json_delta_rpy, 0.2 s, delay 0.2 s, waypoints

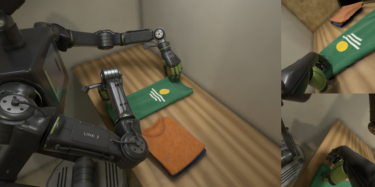R 234 97 27, 3 -8 -100, -35 93 -8, 43, tips 15 18 125, 21 75 125, 4 76 126, -13 76 122, -28 78 109. L 584 216 29, 4 -7 -100, -35 93 -8, 42, tips 15 -18 124, 21 -76 125, 4 -75 125, -13 -76 121, -28 -79 109. Base. Camera 306 -563 661, 11 73 -68, 98 -18 -5

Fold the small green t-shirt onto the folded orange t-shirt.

{"right": {"position": {"x": 0.0, "y": 0.5, "z": 17.0}, "grip": 0.71, "thumb": {"thumb_x": 0.0, "thumb_y": -12.7, "thumb_z": 0.0}, "index": {"index_x": 0.0, "index_y": 13.5, "index_z": 0.7}, "middle": {"middle_x": 0.0, "middle_y": 12.6, "middle_z": 0.0}, "ring": {"ring_x": 0.0, "ring_y": 13.0, "ring_z": 0.1}, "little": {"little_x": 0.1, "little_y": 12.4, "little_z": -1.1}}, "left": {"position": {"x": -3.1, "y": 0.2, "z": 15.9}, "grip": 0.71, "thumb": {"thumb_x": 0.0, "thumb_y": 12.2, "thumb_z": 0.0}, "index": {"index_x": 0.0, "index_y": -12.1, "index_z": 0.0}, "middle": {"middle_x": 0.0, "middle_y": -13.5, "middle_z": 0.0}, "ring": {"ring_x": 0.0, "ring_y": -12.0, "ring_z": 0.0}, "little": {"little_x": 0.0, "little_y": -12.4, "little_z": -1.1}}, "base": {"forward": -0.4, "left": -0.4, "turn_left": 0.0}}
